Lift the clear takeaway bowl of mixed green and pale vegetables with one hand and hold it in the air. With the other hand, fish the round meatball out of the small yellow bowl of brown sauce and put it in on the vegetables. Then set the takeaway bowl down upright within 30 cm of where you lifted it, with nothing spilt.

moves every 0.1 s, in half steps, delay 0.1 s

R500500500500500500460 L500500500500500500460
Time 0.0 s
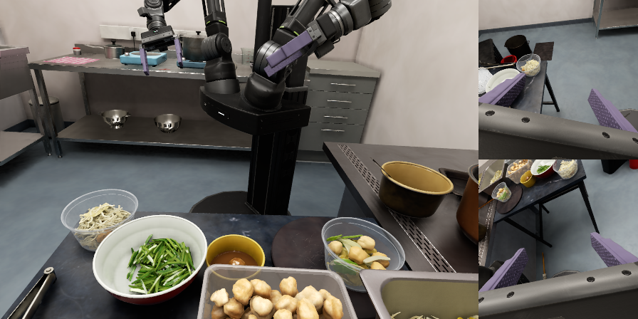C527 R436542495525567430405529493110e463458603 L516524417419557487507532594110e569465508

R501502491500502500460 L501502494500496500460
R501506475499504502460 L507508481500488500460
R501510452497508501500 L513518463502480501500
R503514429496512502500 L518524448501472503500
R504518413496514502460 L520528440501466503460
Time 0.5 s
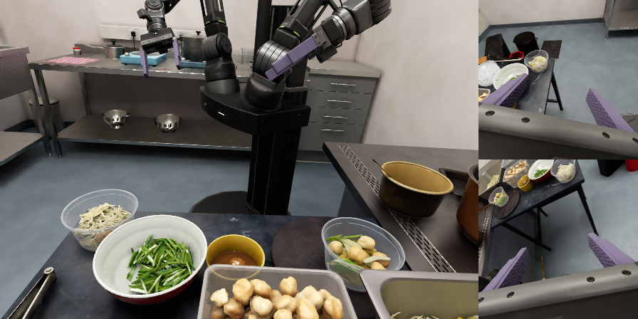C527 R437544484521567428404528498092e459457597 L519528409421556476493531595094e568464506

R503518406495516504460 L523530439502464501460
R505520403495518504460 L523530439502464501460
R505518403495518504460 L526528438501464503460
R505516412493516503460 L525526443501466503460
R503514422493514503500 L520524451502470501500
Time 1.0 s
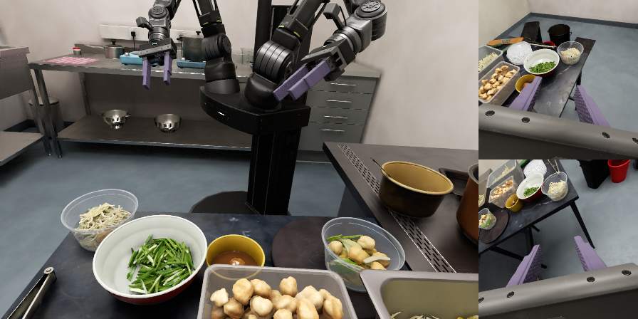C527 R438549458508564424404526511047e449457577 L526536392432555452462529588049e567463501

R501512433496512502500 L518520459502474501500
R503510445497510501500e486510450 L515516467500478500500
R503506457497508501500e516500451 L511512474500482500500
R500502462496508502500e531494453 L511510478500486500500
R498500464496506502500e532496454 L511510478499486502500
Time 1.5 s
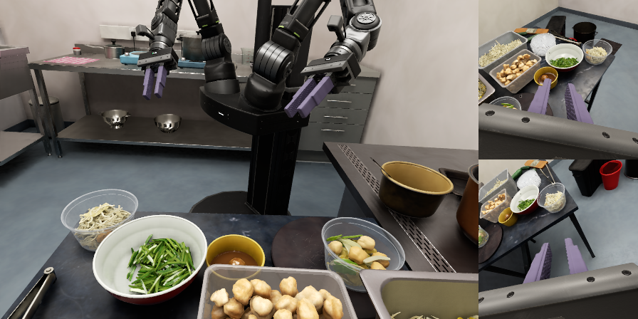C527 R439553444501563422405525519025e448458563 L530541383442555441446527579027e567462497

R497504466499506502500e532498454 L509510477499486502500
R501508449499510502500e546504436 L513514468502480501500
R502514424496514502500e563512412 L519520453502472501500
R504516409495516504500e575522400 L527528444501466503500
R503518406495518504500e584534401 L528530442501464503500
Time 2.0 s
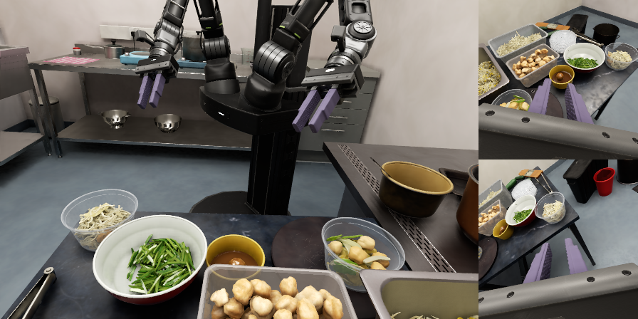C527 R440556429493561421406524526025e457460549 L533545373453555431431526568027e568463493

R503518406493518503500e590546405 L528530442501464503500
R505516407493516503500e590556410 L528534442500464500500
R507516408495516504500e582564419 L525550443502464501500e629638454
R506516413495516504500e563568431 L523568444502464504500e602648433
R502514431496514502500e544560447 L516572447501468503500e562630425
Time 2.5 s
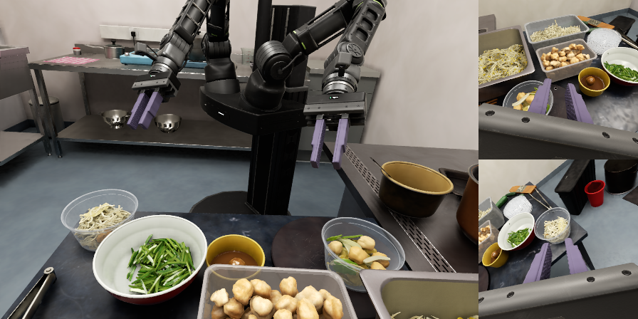C527 R441561403480558421411522539025e478472524 L541558357476555420412523542027e590482482

R500510453496510502500e526542464 L509576454502474501500e535610427
R498506476e512526479 L506566466500480500500
Re508512491 L503550480500488500500
L500528493
hold
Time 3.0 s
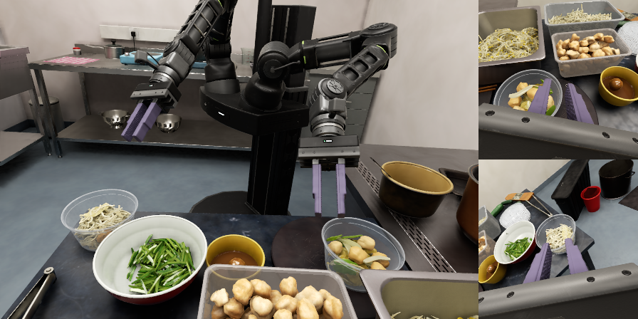C527 R442563393474556421413521544025e484482516 L543576347491556418406522526027e599510466

hold
hold
L500498500
hold
R498496503
hold
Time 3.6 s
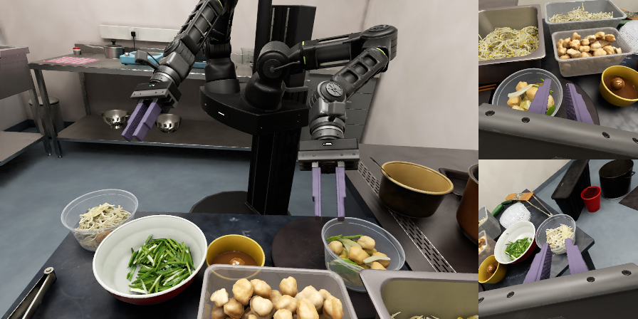C527 R442563394474556421413521544025e484482516 L543576346491556418406522526027e599510465

hold
L499500502
L500512493
L500528484
L500538481499498502500
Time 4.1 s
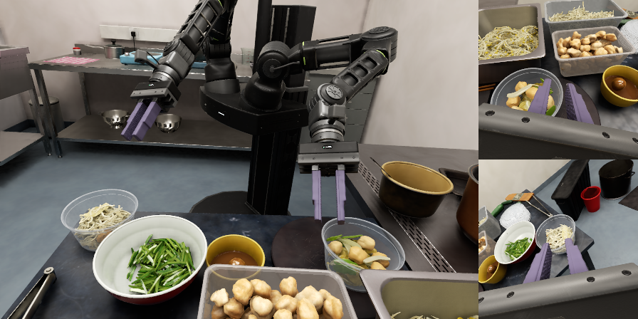C527 R441563394474556421413521544025e484482516 L543579344491556418406522526027e599513463

L499538483497498501497
R501498503 L499534490
L498526496
L500512500
L501502503500500500497
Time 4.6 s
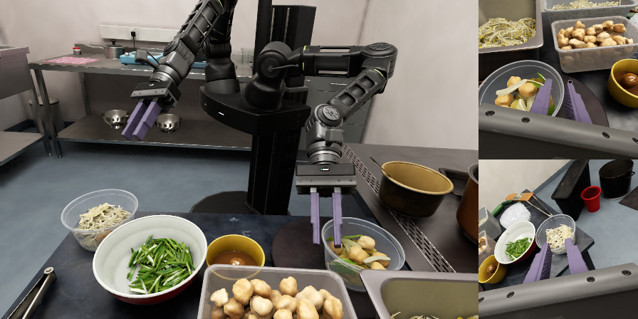C527 R441563394474556421413521544025e484481516 L543587341491555417406522525024e599522460

hold
L499498502500500500497
hold
L499498502500500500497
hold
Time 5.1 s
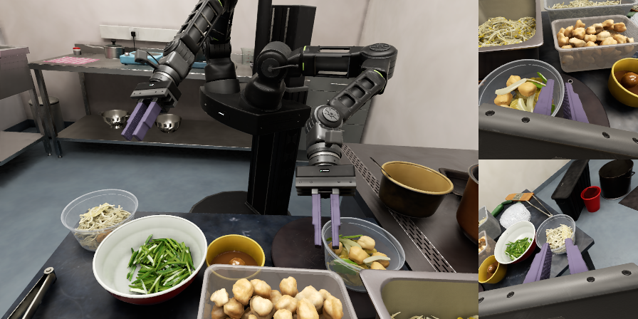C527 R441563394474556421413521544025e484481516 L543588341491556417406522525015e599522460

L499498502500500500497
hold
L501498503500500500497
hold
L501496503500500500497
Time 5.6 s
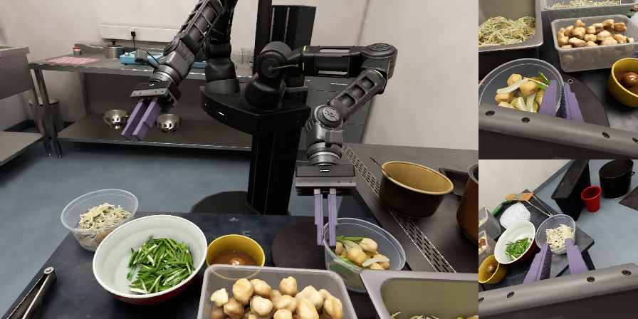C527 R441563394474556421413521544025e484481516 L543588341491556417406522525008e599522460

hold
hold
L499498502
hold
hold
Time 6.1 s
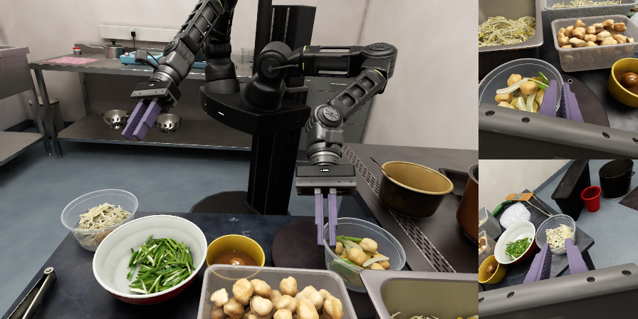C527 R441563394474556421413521544025e484481516 L543588341491556418405521525008e599522460

hold
hold
hold
L500494504
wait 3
L491494506
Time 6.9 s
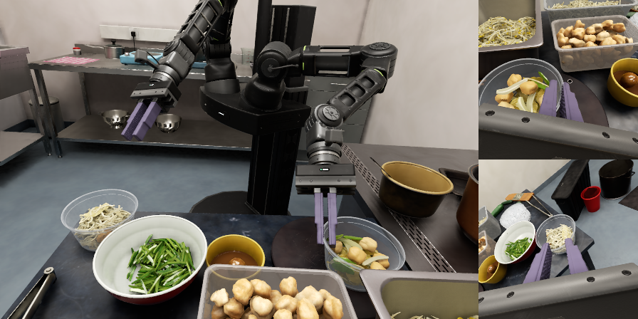C527 R441563394474556421413521544025e484481516 L543587342491556418405521525008e599521460

L480490514500502500500
L463492522
L451494531
L439496538
L432498543
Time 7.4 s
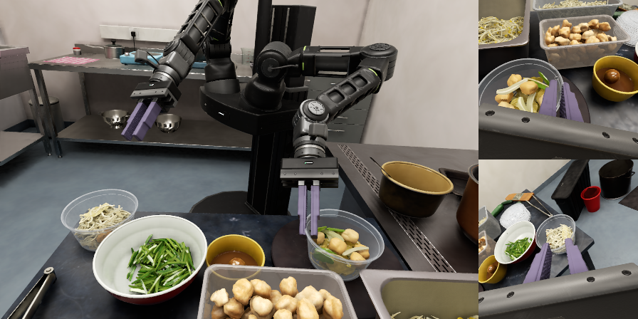C527 R441563394474556421413521544025e484481516 L532586348490556418406521525008e598523458

L429498544
L429498544e478496463
L431498545e470482456
L431498545
L429498544
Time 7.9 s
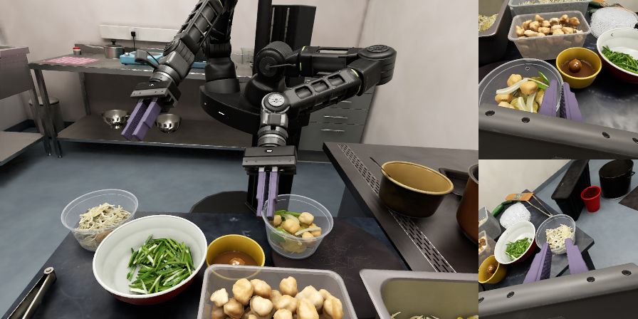C527 R441563394474556421413521544025e484481516 L515586358491556418406521525008e594523451

L432498543e459500452
L436498540e448472447
L443500536e444462450
L460506527e459478463
L478516517e472492476
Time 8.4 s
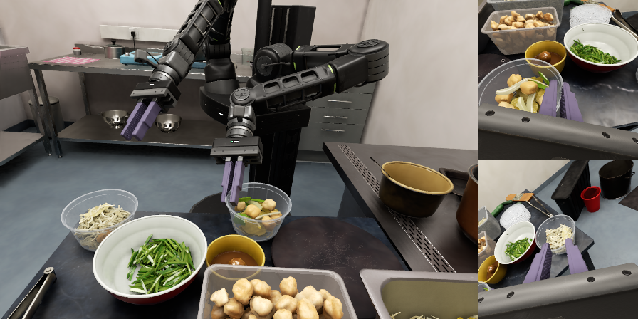C527 R441563394474556421413521544025e484482516 L497587369491556417406521525008e583519438

L489520510e477492484
L495516504501500498518e484492488
L499508502e490498494
L501500503e498498499
Le502500501
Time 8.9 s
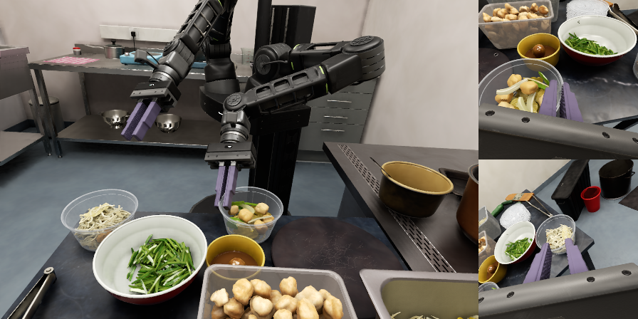C527 R441563394474556421413521544025e484482516 L495591370491556418406522525009e578517433

hold
hold
hold
hold
hold
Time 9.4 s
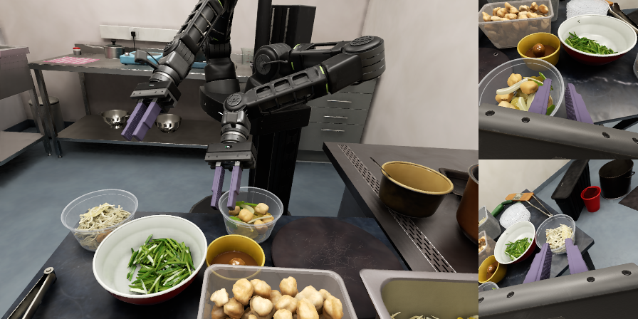C527 R441563394474556421413521544025e484482516 L495591370491556418406522525026e578517434

hold
hold
hold
L501482505497500501500
L501464505e505470510
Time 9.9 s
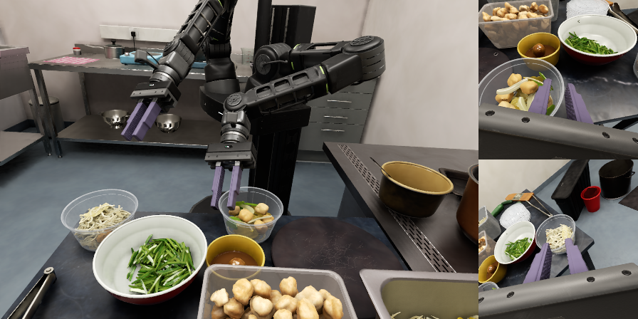C527 R441563394474556421413521544025e484482516 L495590370491556418406522525026e578517434

L501440505500500500500e494428517
R503498502 L498424503503500502513e491410527
R518498501498498499500 L490426482512498503500
R540500499500494500500 L483434455518498504500
R567504494500488500500 L476438439522498506500
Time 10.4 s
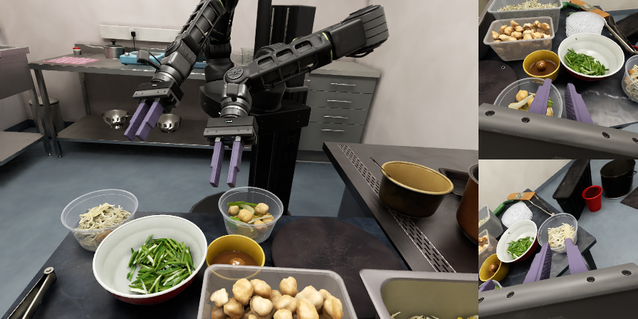C527 R445563393476556421412522542025e486482516 L493572366490562422405518526026e575498439

R590506491500482500500 L474440435525498508500
R602508490500480500500 L472442434525498508500
R605508489500480500500 L472442434525498508500e466504472
R605510484498482499500 L475444438524500507500e462516465
R602514478498482499500 L478450444522500506500e459518463
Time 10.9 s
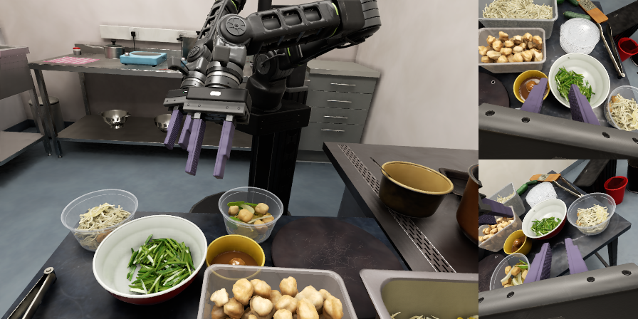C527 R472566389490556418406522526025e493484517 L486557347486578439404505527039e566496434

R597520472500482500500 L484462460516498505500e464516471
R586526463500482500500 L490476475510498503500
R570532454500486500500 L497486489
R554534446498488499500 L499494497500500500500
R530530455 L501496503
